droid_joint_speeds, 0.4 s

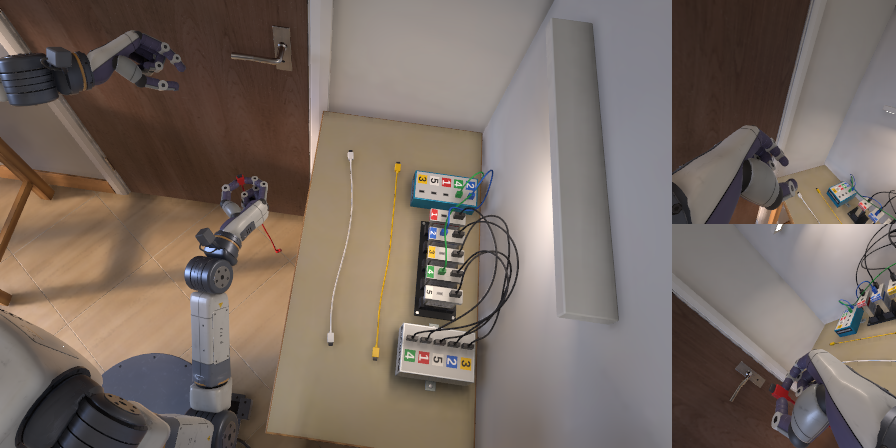R joints 6 13 -22 122 -18 -42 115, 583 -90 1035, 70 71 -11, 71 -70 1, 4, tips 17 32 107, 18 57 109, 7 45 62, -10 43 56, -22 42 51. L joints 93 40 -68 113 50 -63 109, 597 20 1283, 34 -74 -58, -94 -27 -21, 10, tips 15 -29 124, 15 -64 125, 7 -44 74, -10 -40 66, -21 -39 60. Torso joints 718. Base. Camera 205 -489 2000, 37 17 -91, 49 -87 4

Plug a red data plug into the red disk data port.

[-0.01, 0.00, 0.00, -0.01, -0.01, 0.02, 0.01, 1.00, -0.002, -0.002, 0.002, 0.000, 0.000, 0.000, 0.000, 0.000, 0.000, 0.000, 0.000, 0.000, 0.000, 0.000, 0.000, -0.01, 0.01, -0.01, 0.01, -0.01, 0.01, 0.01, 0.89, 0.000, 0.000, 0.000, 0.000, 0.000, 0.000, 0.000, 0.000, 0.000, 0.000, 0.000, 0.000, 0.000, 0.000, 0.000, 0.090, 0.000, 0.000, 0.000]
